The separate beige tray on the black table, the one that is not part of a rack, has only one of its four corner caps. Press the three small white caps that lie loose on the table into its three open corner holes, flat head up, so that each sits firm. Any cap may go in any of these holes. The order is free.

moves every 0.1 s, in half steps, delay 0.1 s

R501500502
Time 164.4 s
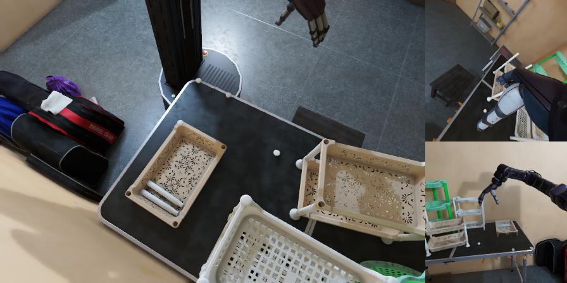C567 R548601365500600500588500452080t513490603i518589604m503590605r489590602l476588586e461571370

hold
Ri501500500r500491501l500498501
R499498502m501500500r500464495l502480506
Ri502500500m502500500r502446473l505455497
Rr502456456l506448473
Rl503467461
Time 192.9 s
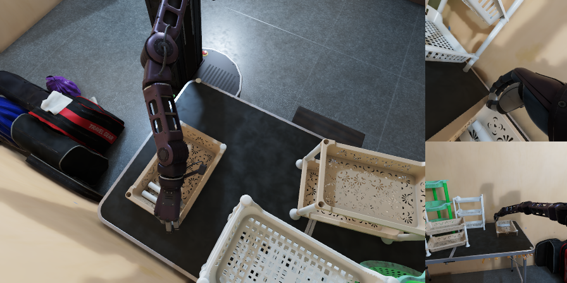C567 R473674264499593464490464407015t513525605i520552605m505554605r492535551l482534546e463624366

hold
R501496504t500503499i499497499
Rt500501500i500499500m500499500
R501494504t500499500i500501500m500501500
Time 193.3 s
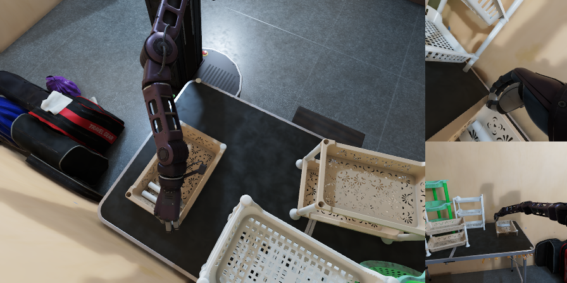C567 R473674264499593464490464407016t513525605i520552605m505554605r492535551l482534546e462624366

R501492504t500497500i500504500m500504500
R501492504t500496500i500505500m500505500
R501490504m500503500
Ri500503500r500500502l500500501
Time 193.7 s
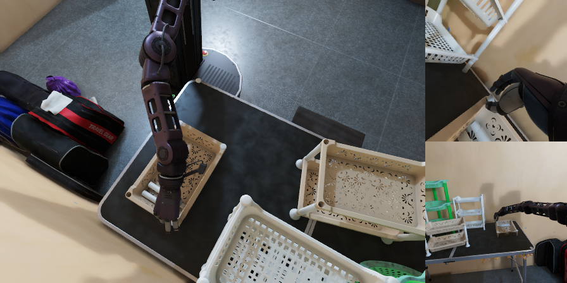C567 R473673264499593464490464407023t513521605i520556606m505558605r492535551l482534546e462623366

Rr500499503
Rr500498503l500500501
Rr500499503l500500501
Rt500506500i500494500m500495500l500499503
R501494504
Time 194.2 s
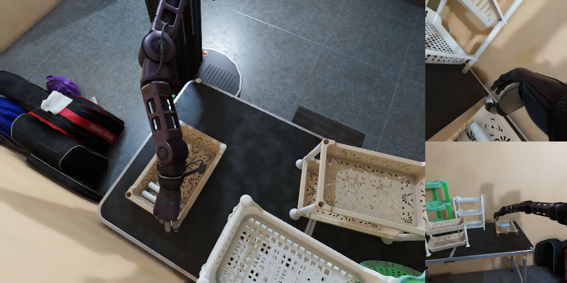C567 R473672264499593464490464407025t513520605i520558605m505558605r492534554l482534547e461623366

R501492502499500502500t500506500i500494500m500495500
R502490501t500505500i500494500m500495500
R504492499501502504500t500505500i500494500m500495500
R504494499t500505500i500494500m500495500
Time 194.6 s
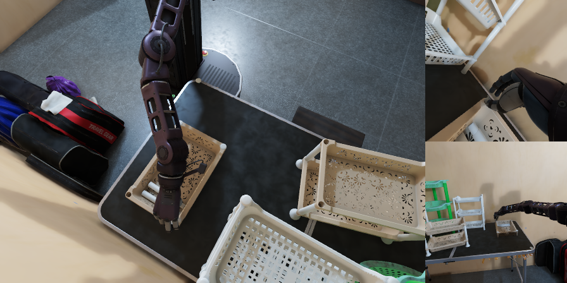C567 R473671264498593464490464407012t513527605i520551606m505552605r492534555l482533550e462622366

R504496499t499505500i500493500m500495500
R500498500499500502500t499505500m500495500
Rt500506500i499496499m500495500
R501498504t500503499i499497499m500499500
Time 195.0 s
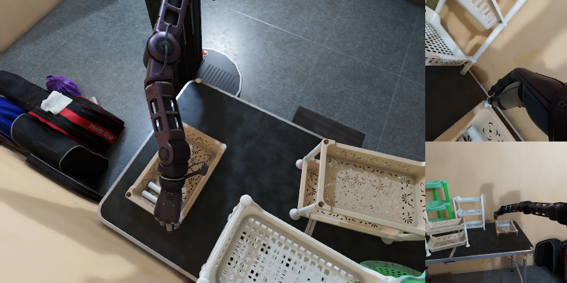C567 R474670263496593465490464407000t512532605i521544606m505546605r492534555l482533550e465623365

Rt501508497i499496498m500497498r500500499
Rt501512495i498494498m499495497r500500498l501500498
Rr500500497
Rt501504499i499498499m500498500
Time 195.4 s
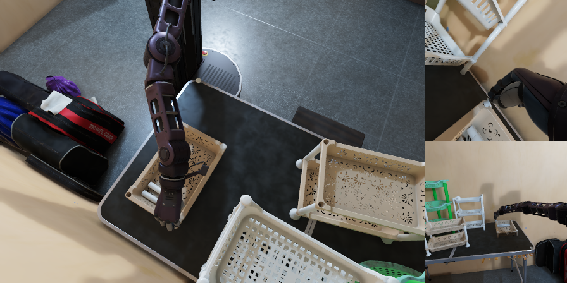C567 R474670263496593464490464407000t512537604i520542605m505543604r492534554l482533549e465623365

Rr500500498l500500498
Rr500500498
R501500504r500501498l500501499
R501504504t501504499m500499499r500501499
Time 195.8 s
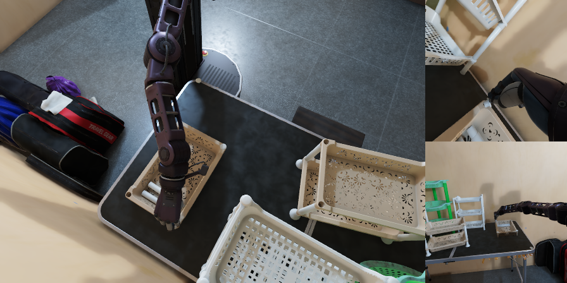C567 R474670263496593464490464407000t512535604i519540605m505543605r492534551l482533547e465623365

R503504505r500501500
R503504505
R502504507
R502504507t501505498i500498499
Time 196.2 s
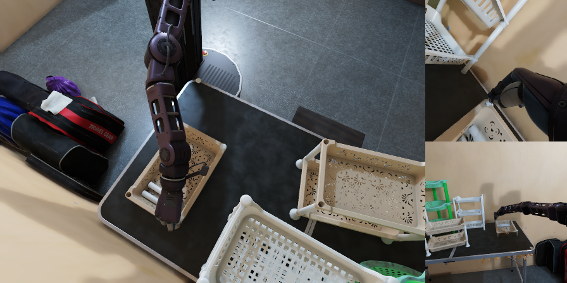C567 R474672263496593464490464407000t511535605i519540605m505543605r492535551l482534546e465624365

R503504505i501500500
R503504505i500498499
R503506505t501506498i500498499m500498499
R503506505t502508498i499496499m500497499
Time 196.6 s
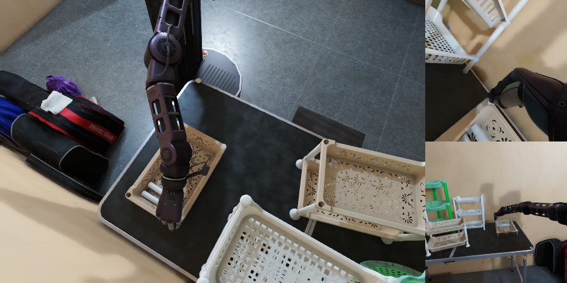C567 R474672263496593464490464407000t511535604i520539604m505544605r492535551l482534546e465624365

R503506505i499498499
Rt502509497i499499499m499496499l500500499
Rt501507497i498499499
Rt502511496i498496499m499495498r500500499
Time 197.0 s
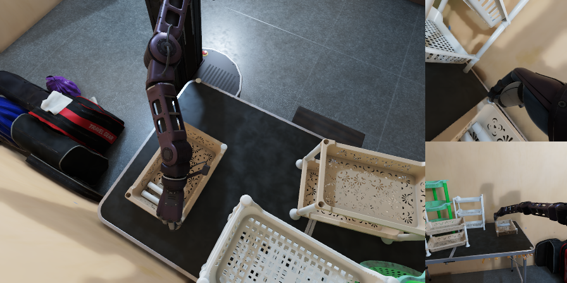C567 R474673264496593464490464407000t512537604i520541605m505544605r492535551l482534546e465624365

Rt502511496i498495498m500494498r500501498l500501499
Rt502510496m500495498r500500498
R501496504t501501499i500503500m500502499r500500501l500500501
R499492502t501489500i500512500m500511500r500499504l500500502
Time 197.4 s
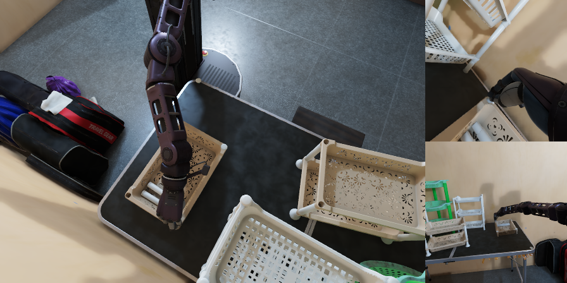C567 R474673264496593464490464407000t512538604i520541605m505543605r492535549l482534545e465624365

R494490498t500483501i501514501m500514501r500499503l500499504
R495490496t500484501i500513500m500512501
Rr500500502
R499496504l501499502
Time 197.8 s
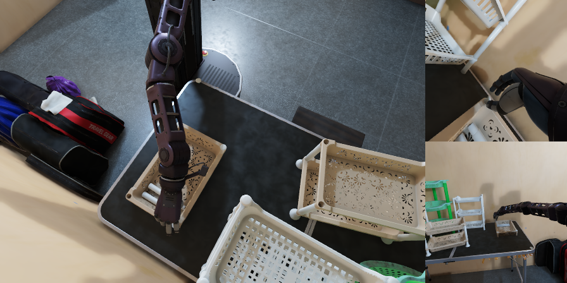C567 R473671262496593464490464407021t512523604i520556606m505557605r492534553l482533549e466624365

Rl501500501
Rr500500501
hold
hold
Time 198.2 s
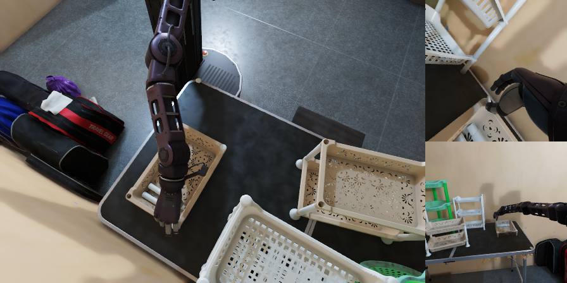C567 R473671263496593464490464407025t512520604i520558605m505558605r492534555l482533550e466624365

Rr500500501
hold
hold
hold
hold
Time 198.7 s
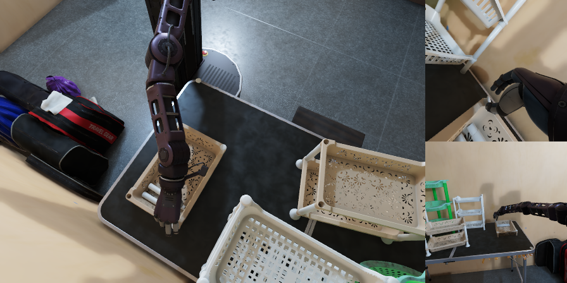C567 R473671263496593464490464407025t512520604i520558605m505558605r492534556l482533550e466624365

R499494502496500501500
R500492500491500502500
R498490499489500501500
R498488499485500500500
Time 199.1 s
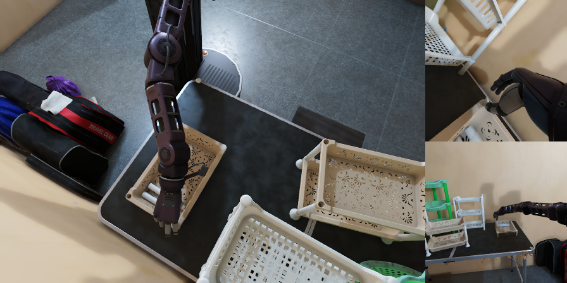C567 R473670262495592461490460409025t512520604i520558605m505558605r492534556l482533550e465624365

R497490497483500501500
R495494494485500502500
R496498493487500502500
R498500493487500501500
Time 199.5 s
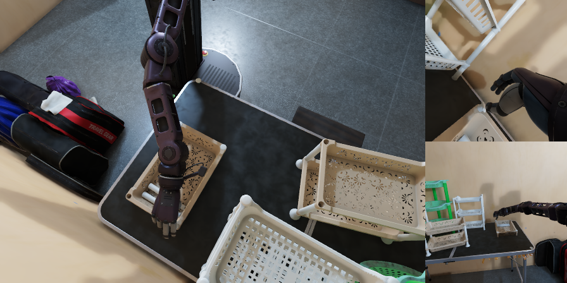C567 R472669260494587451491451414025t512520604i520558605m505558605r492534556l482533550e463624365

R497502495489500501500
R499502498491500502500
hold
hold
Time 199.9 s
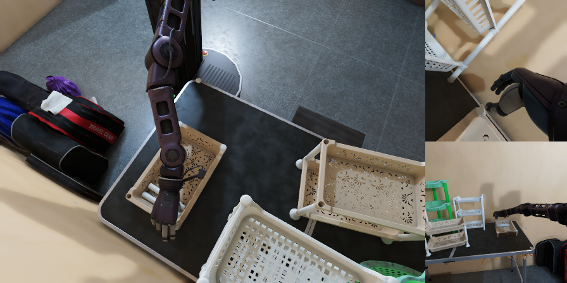C567 R471669258494583445491444417025t512520604i520558605m505558605r492534556l482533550e465627365

hold
R503500503
R507502504
R509502505
R509498507
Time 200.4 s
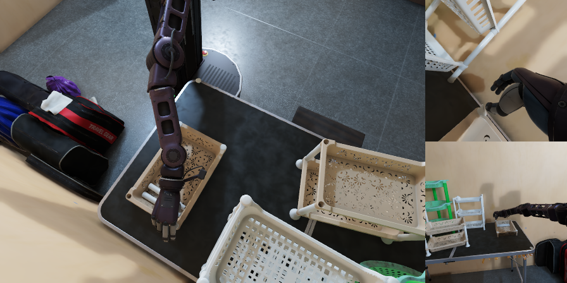C567 R472670258494583445491444417025t512520604i520558605m505558605r492534556l482533550e466627365

R509498507
R509498507
R509500507
R509500507
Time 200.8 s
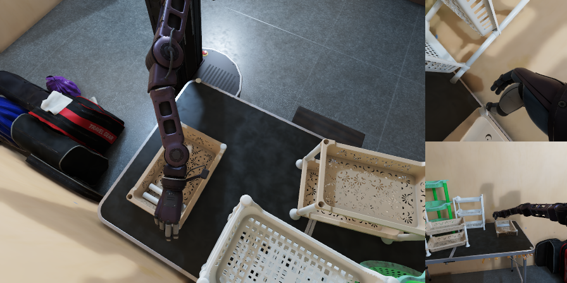C567 R474670258494583445491444417024t512521604i520558605m505558605r492534556l482533550e465627365

R507500506t501498500
R505502504
R505504504t501497501
hold
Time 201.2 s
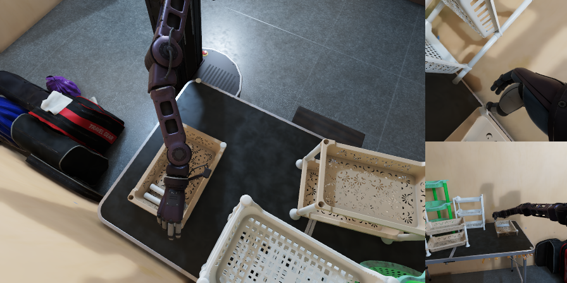C567 R475670259494583445491444417023t512522604i520558605m505558605r492534556l482533550e465627365

Rt501496501
Rt501496501
R503494505
R502488509t501496501
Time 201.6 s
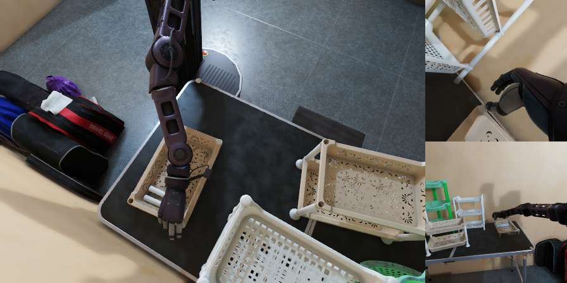C567 R475671259494583445491444417024t513522604i520558605m505558605r492534556l482533550e465627365

R496488513
R491492516t500500499
R491496516t499502499
R494498513
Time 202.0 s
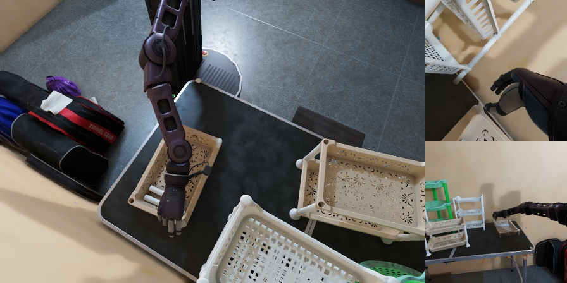C567 R475669261493583445491444417027t513518605i520558605m505558605r492534556l482533550e460624366

hold
hold
hold
hold
hold
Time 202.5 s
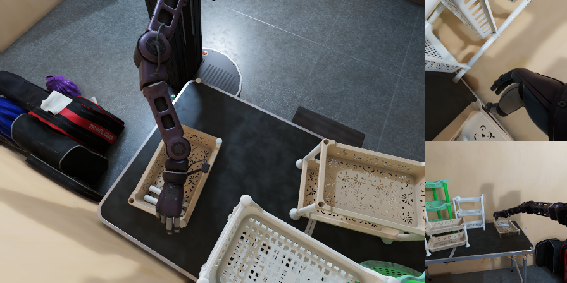C567 R474669262494583445491444417025t513520604i520558605m505558605r492534556l482533550e458623367

R501500502
hold
hold
R499498502
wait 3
R506496500502500499500
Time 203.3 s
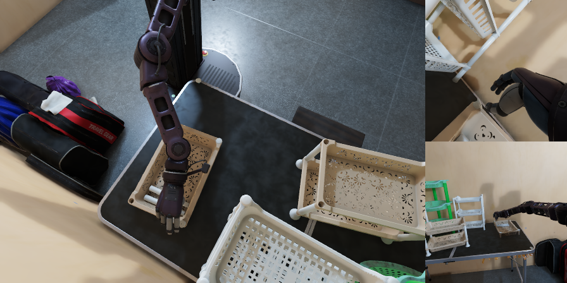C567 R474669262494583445491444417025t513520604i520558605m505558605r492534556l482533550e458624366

R512492495506500500500
R517492492506500500500
R519492493504500499500
R518494497
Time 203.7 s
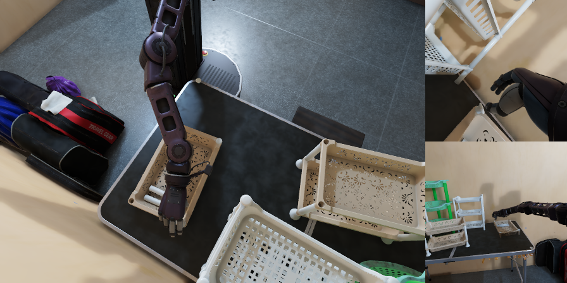C567 R476668261494585448491448415025t513520604i520558605m505558605r492534556l482533550e462624366

R513498498
R508502500
R503504503
R499504502
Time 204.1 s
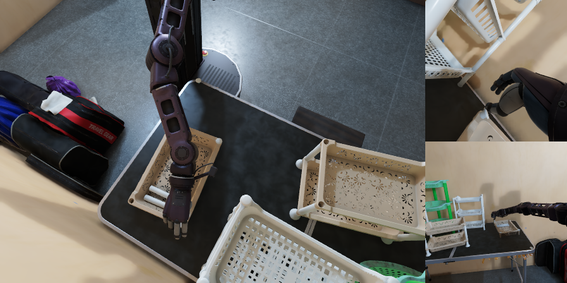C567 R479669260494586448491448415025t513520604i520558605m505558605r492534556l482533550e466625365

R499502502
hold
R501498504
hold
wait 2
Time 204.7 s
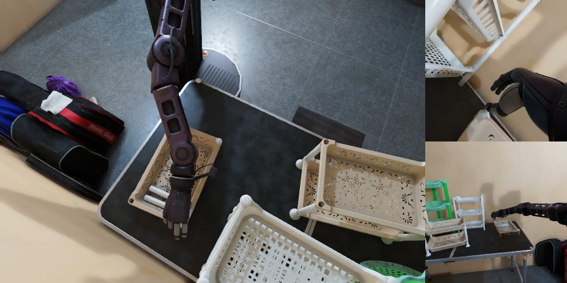C567 R479669259494585448491448415025t513520604i520558605m505558605r492534556l482533550e466625365

R501500504
R501502504
R503502505
R505500506
R507500506
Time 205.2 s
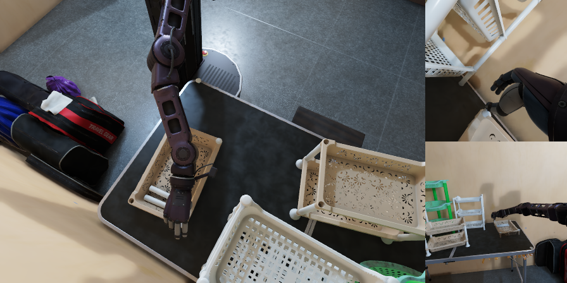C567 R479670260494585448491448415024t513521604i520558605m505558605r492534556l482533550e467626365

R507500506
R503500505
hold
hold
R498500506502500501500t500504500i500495500m500495500
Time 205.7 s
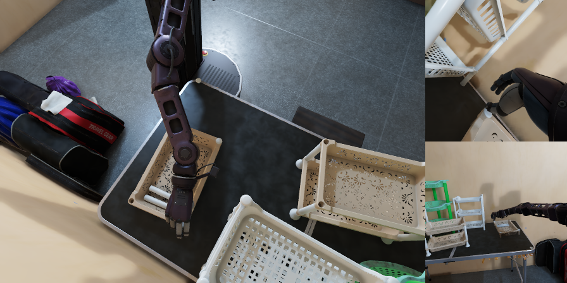C567 R480670260494585448491448415025t512521604i520558605m505558605r492534556l482533550e466626365

R498502508
R497502510502500499500t500504500i500495500m500495500
R497502510t500504500i500495500m500495500
R497502512502500501500i500495500m500495500
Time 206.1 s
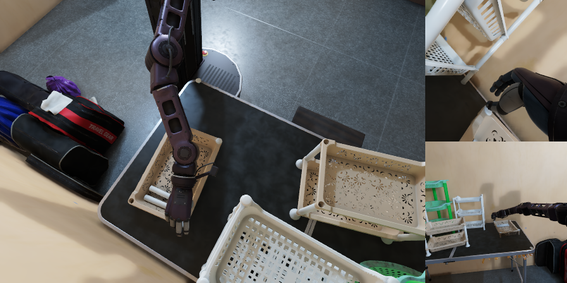C567 R480671261495586450491449414016t513524604i520553605m505554605r492534556l482533550e465625365

R497504512502500501500t500504500i500495500m500495500
R497504510t500504500i500494500m500494500
R498502508502500499500t500504500i500494500m500495500
R498502508t500504500i500494500m500494500
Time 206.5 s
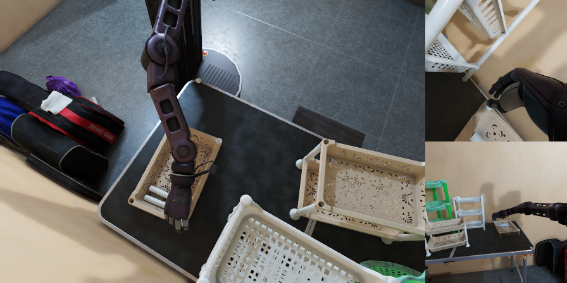C567 R479672262495587451491450414006t513528604i520547606m505548606r492534556l482533550e463625366

R498502508502500501500t500504500
R498506506t500504500
R501508504t500504500
R503506503t500501499i499499499m500499499
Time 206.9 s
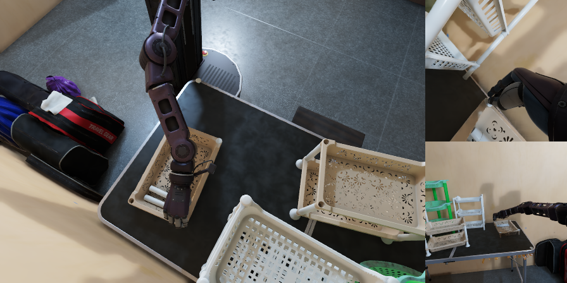C567 R478673263495588452490452413000t513533604i520542606m505542606r492534556l482533550e462624366

R504506501t500505498i498496499m500496498r500500499l500500499
R504506499t501510496i498494497m499494496r500500497l500500498
R506506500t501513495i498492497m499492496
R506504500l500500498
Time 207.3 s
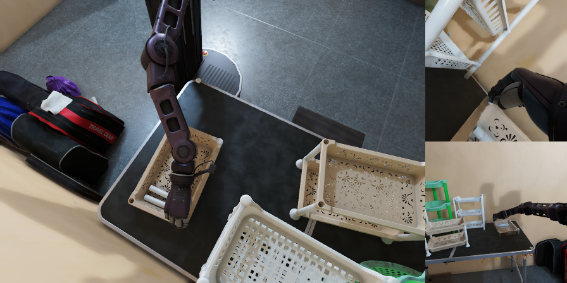C567 R479674263495588452490452413000t513536603i520542605m505542605r492534555l482533549e463625366

R506504500t501503499i499497499m500497499r500500498l501500498
R506504500t500499500i499496499r500500498l500500498
R508506500t500503499i498495498m500496498r500500498l500500498
R504512499i498494498r499501498l500501499
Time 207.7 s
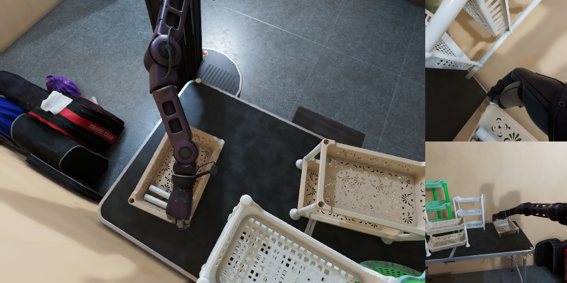C567 R480675263495587452490452413000t513537603i521542606m505541605r492534552l483533547e465626365

R502518501
R501522502r500501500
R503526503
R504526501
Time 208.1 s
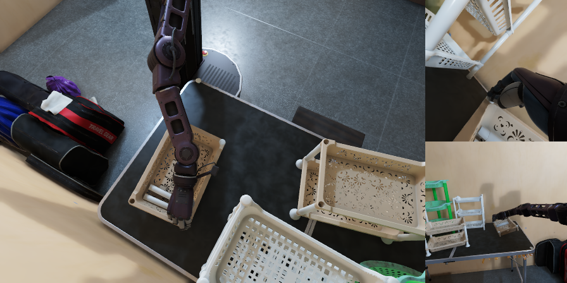C567 R480676263495587451490451413000t514539603i521542605m506543605r491535550l482534545e467628365

hold
hold
R506510500
R506498500
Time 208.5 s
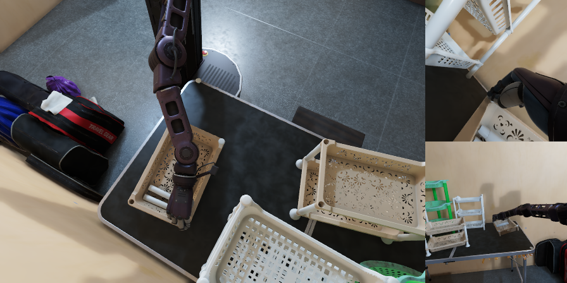C567 R480676263494587451490450414000t514540602i521542606m507545606r492535550l482534546e467628365

R499494502
R494490505
R491486508i498497499m499496498
R491486508t500505498i498497499m499496498
